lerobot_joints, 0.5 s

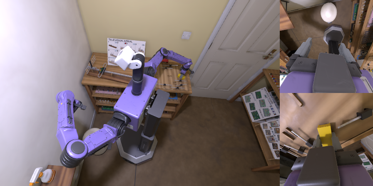R joints 147 91 -117 64 97 -75 -123, -207 -706 30, 1 0 -100, -13 -99 0, 35. L joints 170 53 27 126 -24 -95 73, 379 251 323, 0 0 -100, 0 -100 0, 94. Torso joints 785. Base. Camera -140 479 1233, 18 -53 -83, -91 -41 6
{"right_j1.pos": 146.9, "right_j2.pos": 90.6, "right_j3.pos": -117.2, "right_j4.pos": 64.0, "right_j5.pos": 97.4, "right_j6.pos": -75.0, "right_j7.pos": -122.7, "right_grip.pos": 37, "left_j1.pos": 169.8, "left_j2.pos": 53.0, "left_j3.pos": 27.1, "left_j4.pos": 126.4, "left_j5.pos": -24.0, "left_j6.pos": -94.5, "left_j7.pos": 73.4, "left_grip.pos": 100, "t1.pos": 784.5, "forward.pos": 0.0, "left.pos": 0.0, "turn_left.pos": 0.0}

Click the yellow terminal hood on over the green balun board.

{"right_j1.pos": 144.2, "right_j2.pos": 69.3, "right_j3.pos": -108.3, "right_j4.pos": 87.2, "right_j5.pos": 87.6, "right_j6.pos": -68.9, "right_j7.pos": -122.3, "right_grip.pos": 0, "left_j1.pos": 169.7, "left_j2.pos": 52.9, "left_j3.pos": 27.1, "left_j4.pos": 126.4, "left_j5.pos": -24.0, "left_j6.pos": -94.5, "left_j7.pos": 73.4, "left_grip.pos": 100, "t1.pos": 784.5, "forward.pos": 0.0, "left.pos": 0.0, "turn_left.pos": 0.0}
